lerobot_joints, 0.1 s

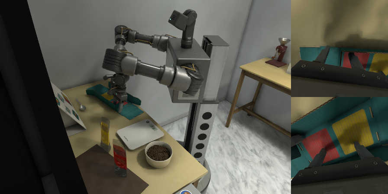R joints 100 17 -110 116 -65 -10 -24, 482 -94 22, 18 12 -98, 51 -86 -1, 90. L joints 107 1 -117 114 -66 -3 54, 455 56 27, 18 6 -98, 56 -83 5, 60. Torso joints 641. Base. Camera 340 1149 808, -5 -84 -54, -100 4 3
{"right_j1.pos": 100.0, "right_j2.pos": 17.5, "right_j3.pos": -110.3, "right_j4.pos": 115.7, "right_j5.pos": -65.0, "right_j6.pos": -10.1, "right_j7.pos": -24.1, "right_grip.pos": 82, "left_j1.pos": 107.1, "left_j2.pos": 0.9, "left_j3.pos": -116.9, "left_j4.pos": 113.7, "left_j5.pos": -66.2, "left_j6.pos": -3.0, "left_j7.pos": 54.3, "left_grip.pos": 55, "t1.pos": 640.7, "forward.pos": 0.0, "left.pos": 0.0, "turn_left.pos": 0.0}

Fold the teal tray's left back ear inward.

{"right_j1.pos": 100.0, "right_j2.pos": 17.5, "right_j3.pos": -110.3, "right_j4.pos": 115.7, "right_j5.pos": -65.0, "right_j6.pos": -10.1, "right_j7.pos": -24.2, "right_grip.pos": 82, "left_j1.pos": 107.5, "left_j2.pos": 2.3, "left_j3.pos": -118.6, "left_j4.pos": 111.2, "left_j5.pos": -64.5, "left_j6.pos": -2.2, "left_j7.pos": 50.3, "left_grip.pos": 55, "t1.pos": 640.3, "forward.pos": -0.3, "left.pos": 0.0, "turn_left.pos": 0.0}
